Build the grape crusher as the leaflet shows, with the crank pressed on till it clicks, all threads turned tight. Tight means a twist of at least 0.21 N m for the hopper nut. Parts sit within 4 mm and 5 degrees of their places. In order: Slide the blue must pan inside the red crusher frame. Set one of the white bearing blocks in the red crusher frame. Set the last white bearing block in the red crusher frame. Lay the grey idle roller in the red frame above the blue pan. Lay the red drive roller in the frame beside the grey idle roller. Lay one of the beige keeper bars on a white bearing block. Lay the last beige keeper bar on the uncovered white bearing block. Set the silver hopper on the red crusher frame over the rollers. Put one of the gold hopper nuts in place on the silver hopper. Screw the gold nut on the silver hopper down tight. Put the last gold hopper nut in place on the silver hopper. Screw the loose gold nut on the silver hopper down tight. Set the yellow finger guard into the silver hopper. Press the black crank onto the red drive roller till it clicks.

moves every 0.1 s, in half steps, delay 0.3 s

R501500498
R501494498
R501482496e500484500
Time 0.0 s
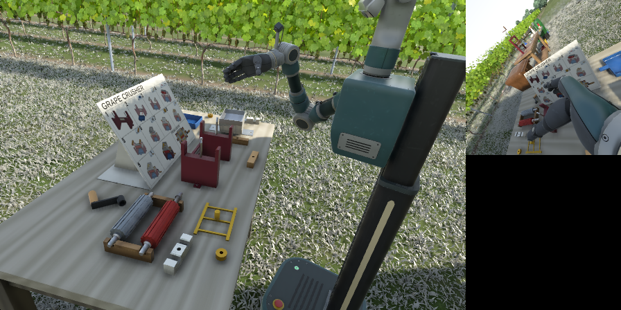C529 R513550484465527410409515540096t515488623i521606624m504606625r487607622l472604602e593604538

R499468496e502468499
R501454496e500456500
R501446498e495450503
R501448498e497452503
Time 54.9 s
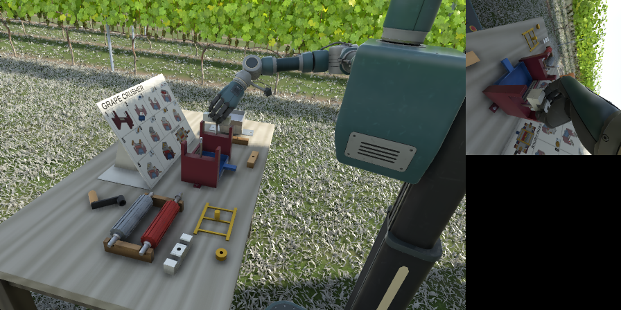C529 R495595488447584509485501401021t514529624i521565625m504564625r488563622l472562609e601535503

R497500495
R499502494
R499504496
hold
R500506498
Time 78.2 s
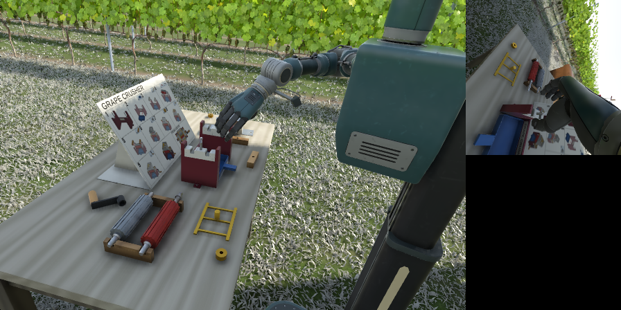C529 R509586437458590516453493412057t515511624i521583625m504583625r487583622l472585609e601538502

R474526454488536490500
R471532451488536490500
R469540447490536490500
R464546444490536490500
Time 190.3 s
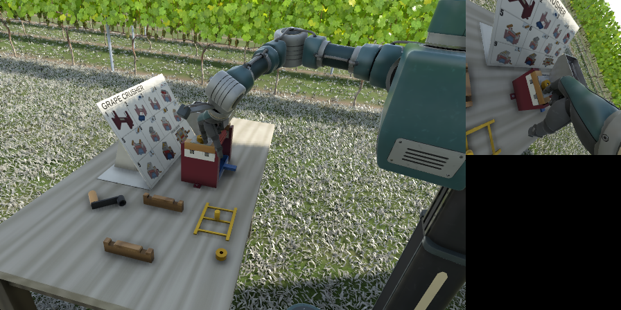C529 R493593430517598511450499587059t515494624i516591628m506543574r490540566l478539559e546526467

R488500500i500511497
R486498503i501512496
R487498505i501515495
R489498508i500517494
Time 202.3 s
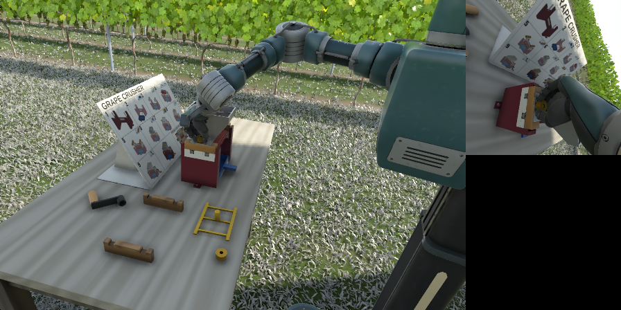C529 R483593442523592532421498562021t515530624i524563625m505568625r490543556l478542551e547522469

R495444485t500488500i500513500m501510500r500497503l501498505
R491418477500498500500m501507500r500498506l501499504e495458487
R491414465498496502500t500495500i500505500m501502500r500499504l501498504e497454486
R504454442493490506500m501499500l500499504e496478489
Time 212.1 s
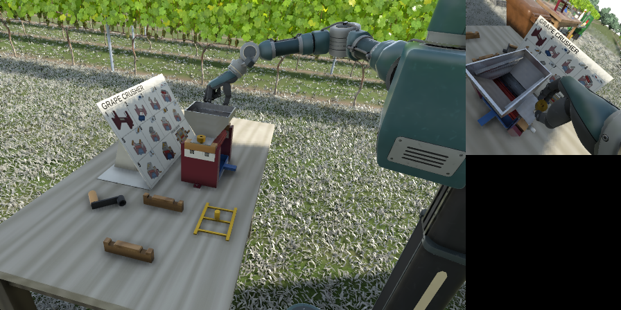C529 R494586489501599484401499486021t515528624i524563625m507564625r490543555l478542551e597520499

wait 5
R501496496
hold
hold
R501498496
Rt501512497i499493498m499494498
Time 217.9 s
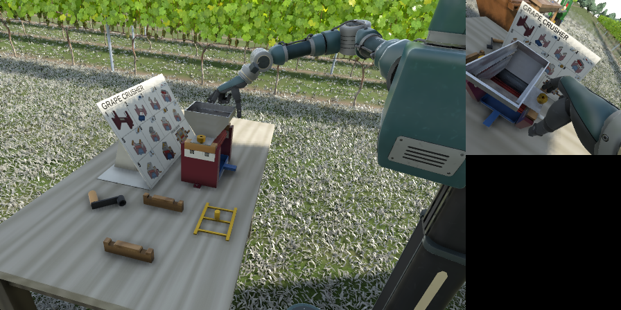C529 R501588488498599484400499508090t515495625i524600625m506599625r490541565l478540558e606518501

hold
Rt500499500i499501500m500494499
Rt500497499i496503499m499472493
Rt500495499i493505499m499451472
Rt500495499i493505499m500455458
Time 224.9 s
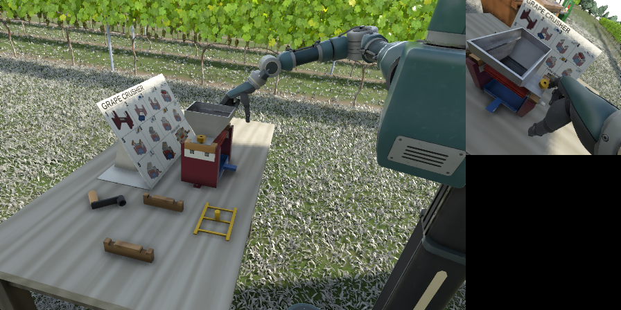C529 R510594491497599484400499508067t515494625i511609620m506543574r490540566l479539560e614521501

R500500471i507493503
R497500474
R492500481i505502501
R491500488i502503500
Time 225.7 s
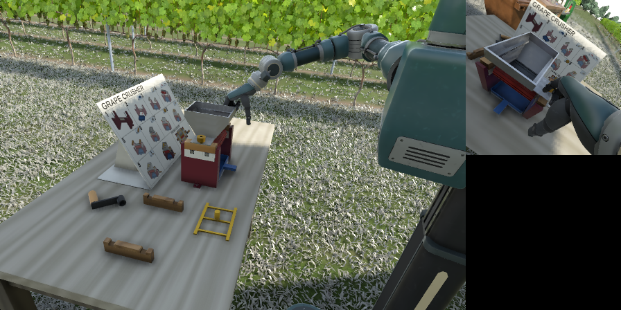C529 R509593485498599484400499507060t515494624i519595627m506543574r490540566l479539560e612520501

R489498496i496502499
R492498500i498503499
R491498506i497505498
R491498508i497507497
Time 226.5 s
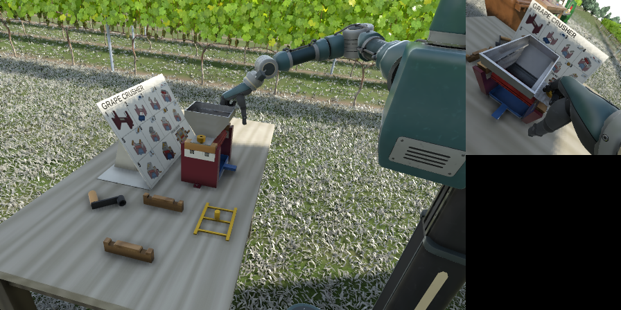C529 R505593484498599484400499506060t515494624i518595627m506543574r490540566l479539560e608520501

R502500522i495508495
R506500517i494504496
R510498510i494500498
R509496506i497497501
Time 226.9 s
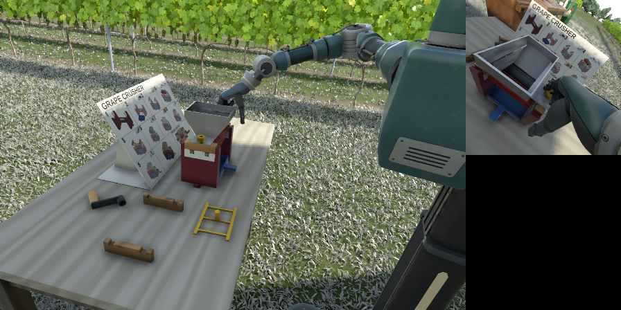C529 R504593486498599484400499506065t515494624i517605624m506543574r490540566l479539560e608520501

R509498504i499495502
R511500502i500494503
R512500500i501493503
R514498497i501493503
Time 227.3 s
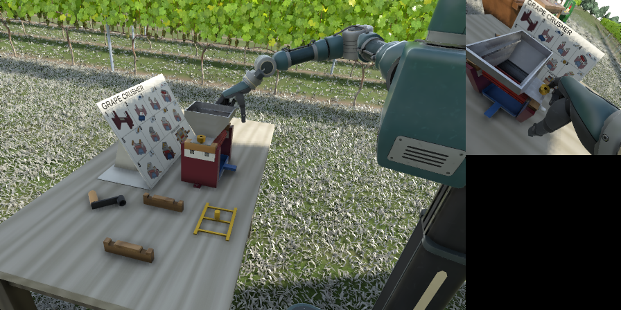C529 R505593490498599484400499507066t515494625i511607621m506543574r490540566l479539560e610521501

R513498493i502492503
R514500491i503492503e504494499
R514500487i503491503e504492499
R511498485e508502500
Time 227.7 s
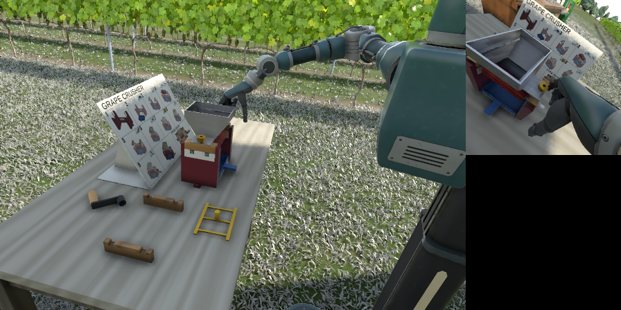C529 R508593491497599484400499508064t515494625i510604623m506543574r490540566l479539560e612521501

R509498484i504495502e506504501
R507500482
R502500481i504501501
R502500481i505503500
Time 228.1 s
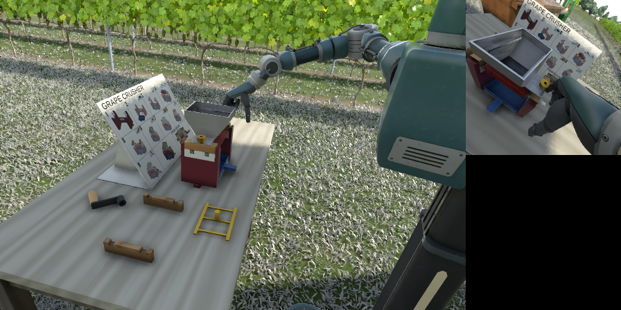C529 R510593490497599484400499508060t515494624i511595626m506543574r490540566l479539560e614520501

R499500484i504504500
R497498486i503505499
R497498486i499508498
R496498489
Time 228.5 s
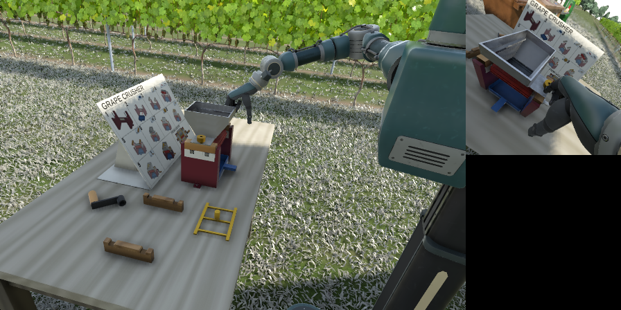C529 R511593487498599484400499507060t515494624i516594627m506543574r490540566l479539560e614520501

R490498490i498509497
R486498491i499509497
R486498491i499510496
R487498495i499512495
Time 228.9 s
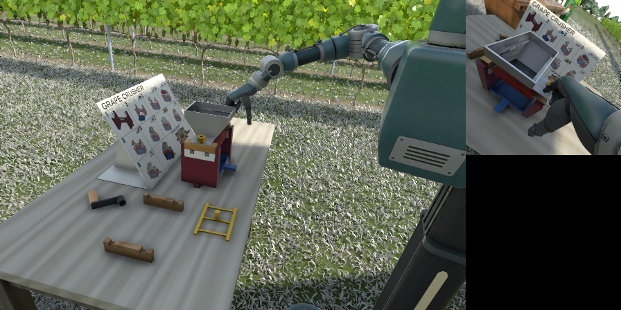C529 R510593485498599484400499507060t515494624i516594627m506543574r490540566l479539560e613520501

R488498500i499513495
R487496505i498513494
R489496504i498513494
R489498508i497512494
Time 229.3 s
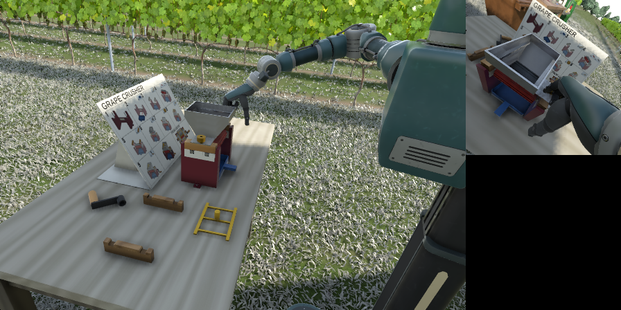C529 R508594483498599484400499507060t515494624i516595627m506543574r490540566l479539560e610519501

R492498510
R496498509i498499500
R497498507i501491504
R499498506i501490505
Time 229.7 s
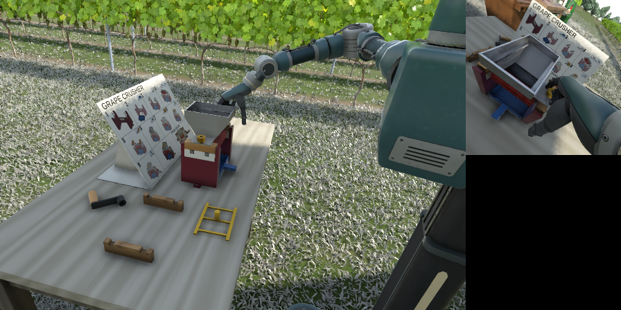C529 R505594485498599484400499507067t515494624i515610621m506543574r490540566l479539560e608520501

R504500509i501491504
R506502511i500490504
R508502511i499489503
R512502508i498488503
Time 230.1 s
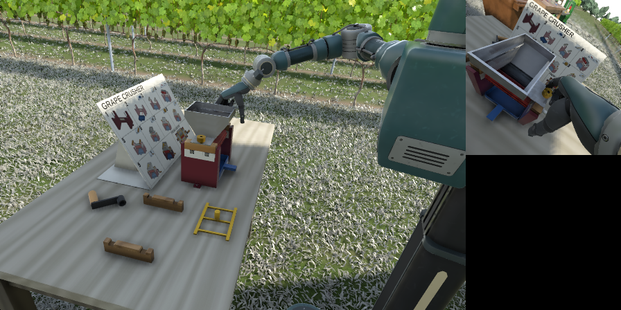C529 R504593487497599484400498507065t515494625i516606623m506543574r490540566l479539560e608520501

R516504507i498486503
R519504504i499485504
R518504500i500485504
R519504494i502485504
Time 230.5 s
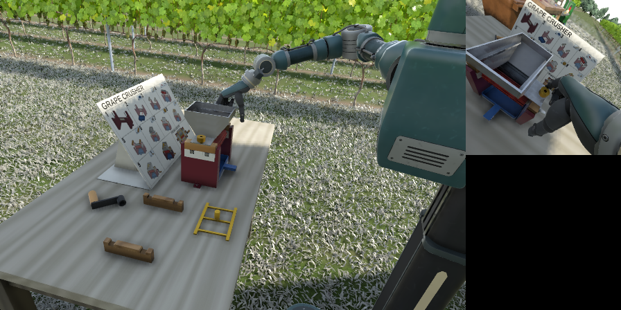C529 R504593489497599484400498507065t515494625i515605624m506543574r490540566l479539560e610520501

R516502489i503487503
R512500487i503493501
R510498488i503499500
R510500488i502505499
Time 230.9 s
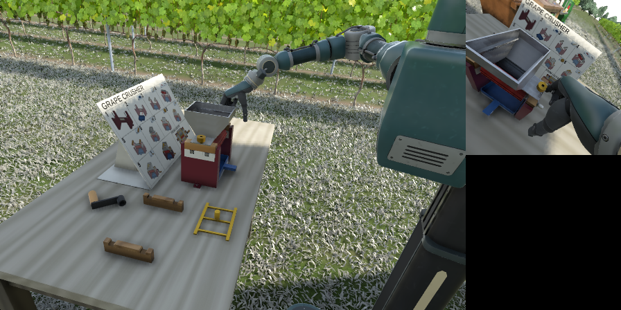C529 R508594491497599484400498508059t515494625i513593627m506543574r490540566l479539560e613521501

R508498488i501509498e504494499
R508498488i500510498
R504498489i500510498
Ri501510498
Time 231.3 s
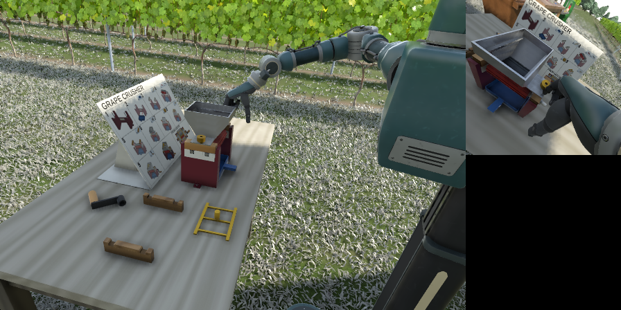C529 R510594489498599484400499507058t515494624i515590627m506543574r490540566l479539560e614520501

Ri501510498
hold
R496496493i502510498
R496496489i502511497
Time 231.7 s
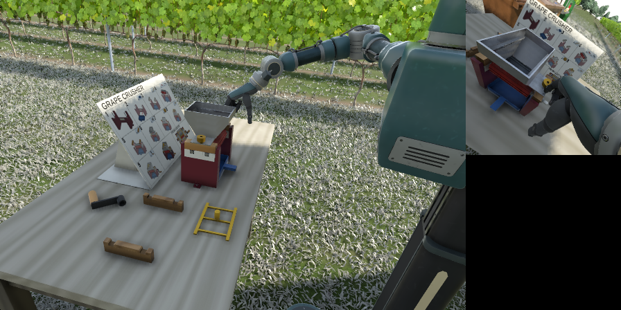C529 R511594489498599484400499508060t515494624i514595626m506543574r490540566l479539560e615520501

R495496485i502511497
R494496483i503512497
R494494483i502513496
R491496486
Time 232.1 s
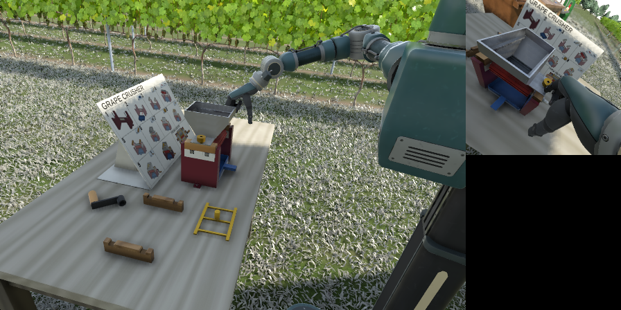C529 R511594488498599484400499508061t515494624i514596626m506543574r490540566l479539560e614520501

R489496486
R485496487i501514495
R483496489
R485496495
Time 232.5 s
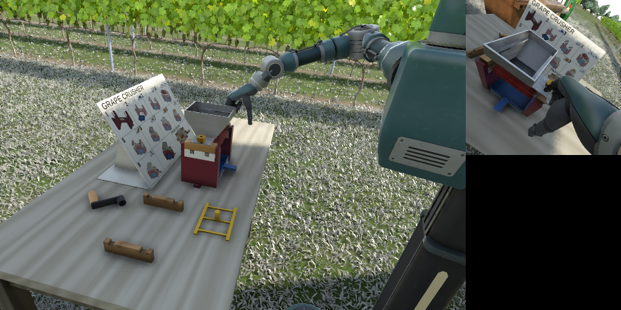C529 R511594486498599484400499507061t515494624i515596627m506543574r490540566l479539560e613520501

R488498500i499510496
R488498500i498505498
R490498502i498500500
R492498502i497496502
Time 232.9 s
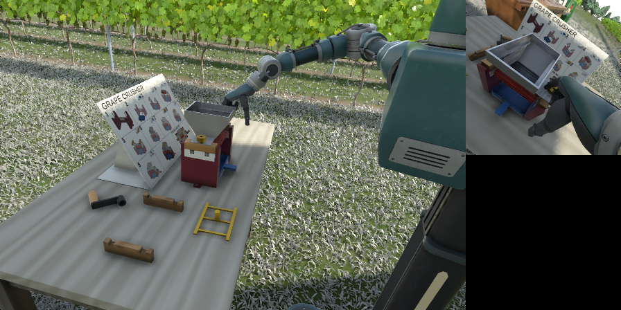C529 R508594484498599484400499506066t515494624i518607623m506543574r490540566l479539560e610519501

R493498504i498492503
R493498504i498490503
R495500507i498490503
R500502510i498492502
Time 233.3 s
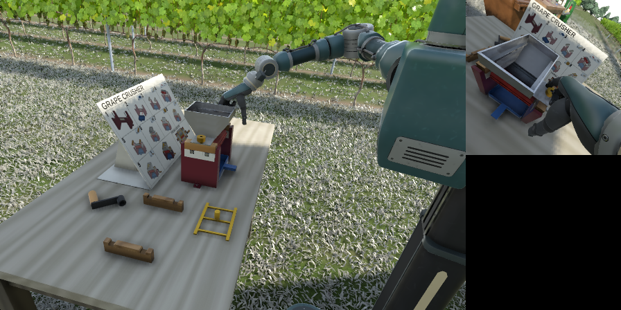C529 R505593485498599484400499507067t515494625i516609623m506543574r490540566l479539560e609520501

R503502514i497493501
R505502515
R507502515i496492501
R511502514i496491502
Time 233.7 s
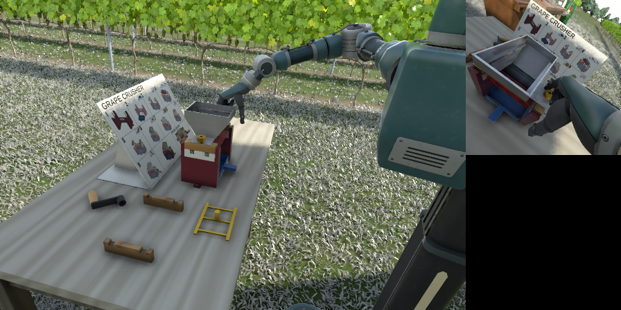C529 R504593486497599484400498506063t515494625i517602625m506543574r490540566l479539560e608520501

R515502511i497489502
R516502507i498488503
R516502501i500486503
R516500497i501487503
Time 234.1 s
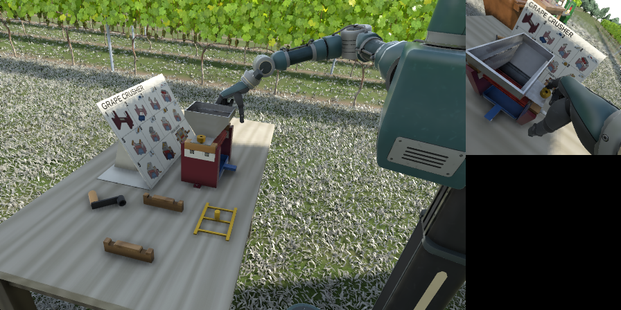C529 R504593489497599484400498506065t515494624i514605623m506543574r490540566l479539560e609521501

R515500495i502489503
R514500491
R512500489i502497501
R510498490i502500500
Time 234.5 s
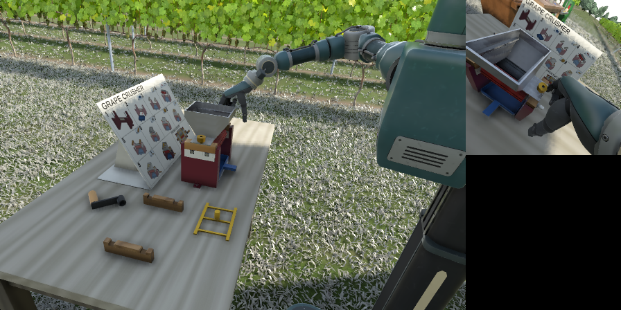C529 R507593491497599484400498508060t515494624i511595626m506543574r490540566l479539560e612521501

R510498488i503501500e504492499
R509498486i503503500e502494500
R507498484i504505500
R505500485i504507499
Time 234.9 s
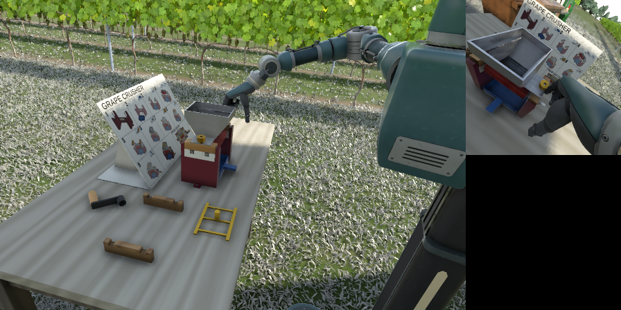C529 R509594490498599484400499508058t515494624i512592627m506543574r490540566l479539560e614520501

R503500483i504507499
R499498484i503507498
R497498484i502507498
R493498485i500508498
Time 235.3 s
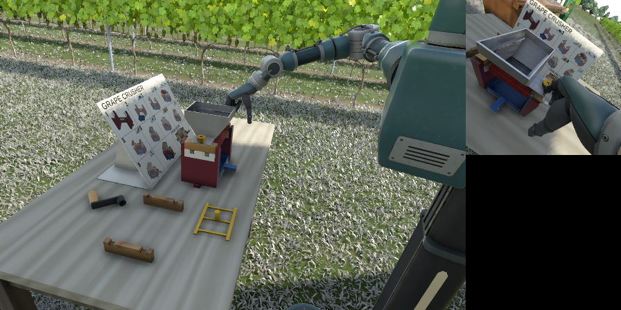C529 R511594488498599484400499508059t515494624i516594627m506543574r490540566l479539560e614520501

R493498485
R489498488i499510497
R486498491i499510497
R486498493i499511496
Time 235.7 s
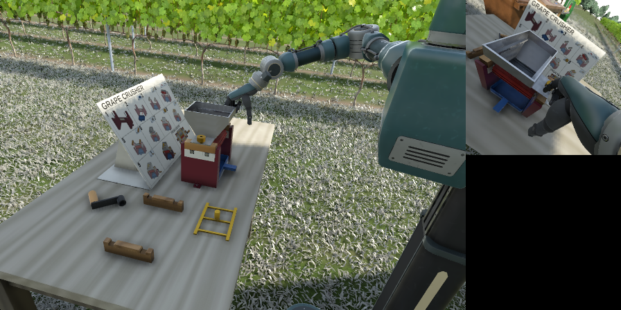C529 R511594486498599484400499507060t515494624i517595627m506543574r490540566l479539560e613520501

R487496495i498512496
R488496500
R489498504i497507498
R489498506i497504499
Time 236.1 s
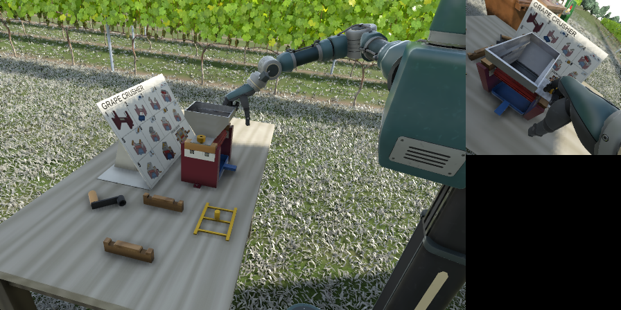C529 R508594483498599484400499506062t515494624i517600625m506543574r490540566l479539560e611519501

R491498506i497500500
R493498507i497497500
R496498511i497497501
R497500513i497496501
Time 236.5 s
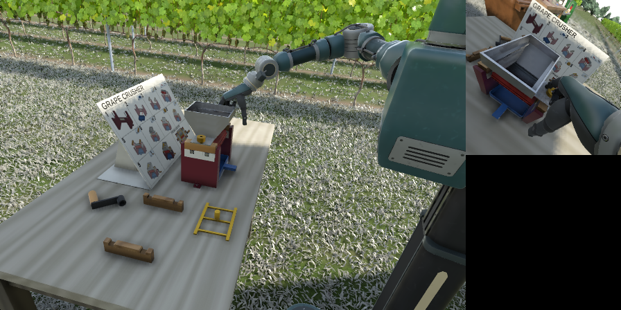C529 R505594484498599484400499506066t515494625i516607623m506543574r490540566l479539560e608519501

R499500513i497495501
R503500514i497493501
R507500513i497493501
R511500512i497492502
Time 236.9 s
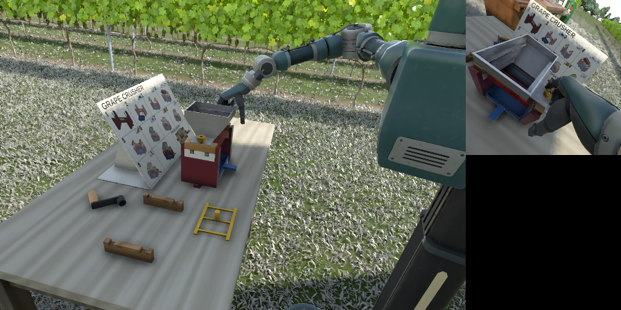C529 R504593486498599484400499506065t515494625i516606624m506543574r490540566l479539560e608520501

R512500510i498490502
R516500507i499489503
R515502505i500487503
R516502501i502487504
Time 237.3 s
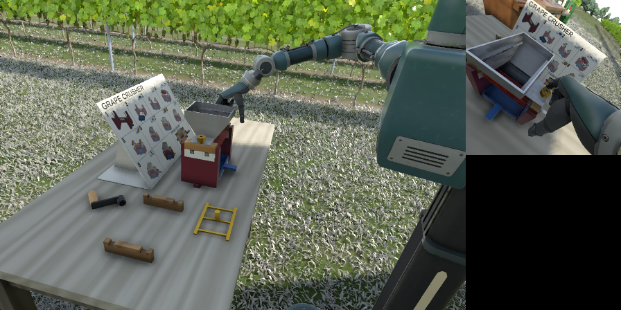C529 R504593489497599484400498507065t515494625i513606623m506543574r490540566l479539560e609520501

R516502497i502488503
R514500491i503490503
R512500489
R512498489i503498501
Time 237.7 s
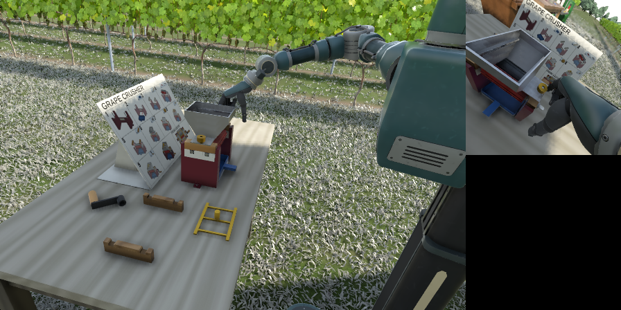C529 R507594491497599484400498508062t515494625i511599625m506543574r490540566l479539560e612521501

R510498488i503500500
R509498484i504502500
R507500484i504504499
R505500487i503507499e502494500
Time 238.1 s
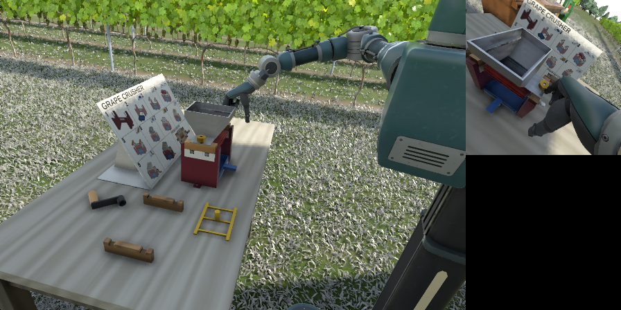C529 R509594490497599484400499508059t515494624i512592627m506543574r490540566l479539560e614521501

R501500485i502507499
R499498486i501507499
R497498484i500508498
R495498487i500508498
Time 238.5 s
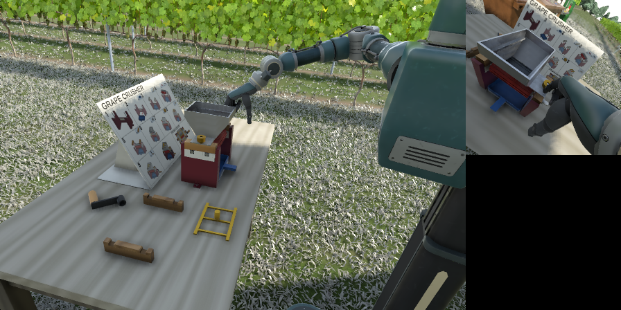C529 R511594488498599484400499507059t515494624i517593627m506543574r490540566l479539560e614520501

R491498488i499509498
R490498490
R488498490i499511497
R486496493
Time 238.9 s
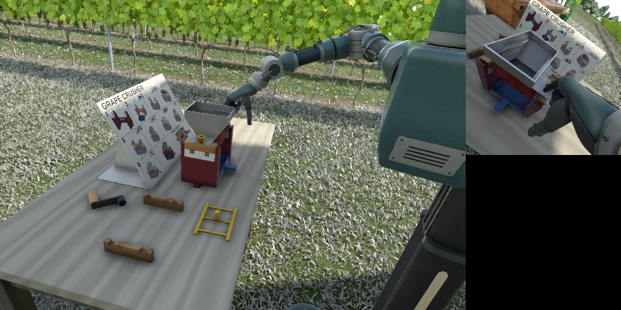C529 R510594485498599484400499507060t515494624i517595627m506543574r490540566l479539560e613520501

R485496497i498512496
R484496501i498512496
R488498502i497508497
R491498506i497507497
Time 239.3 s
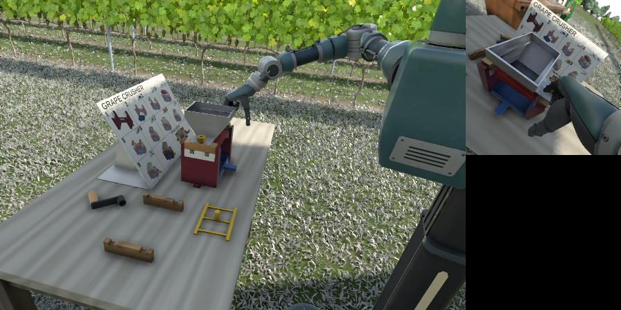C529 R508594484498599484400499507061t515494624i517597627m506543574r490540566l479539560e611519501

R493498507i497504497
R494500509i498500499
R495500507i498498500
R498502511i498499499
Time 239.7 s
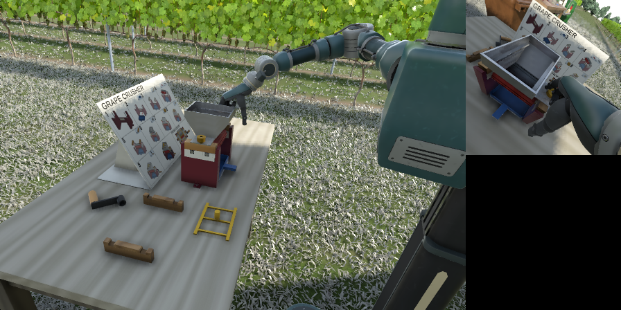C529 R505593484498599484400499506067t515494625i515608623m506543574r490540566l479539560e609519501

R503502514i498499499
R505502515i497499499
R507502515i496500498
R510502516i495500498
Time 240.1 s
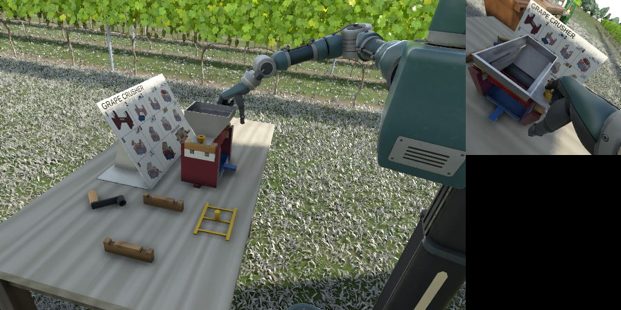C529 R504593486497599484400498506065t515494625i516605624m506543574r490540566l479539560e608520501

R513502516i495500498
R515504515i494500498
R516504507i498499499
R516504501i499498499
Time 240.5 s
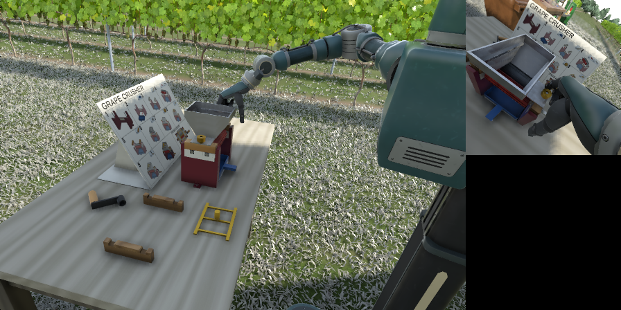C529 R504593488497599484400498506066t515494625i515607623m506543574r490540566l479539560e609521501

R513500495i500500499
R513498493i501497499
R512498491i502495501
R512498489
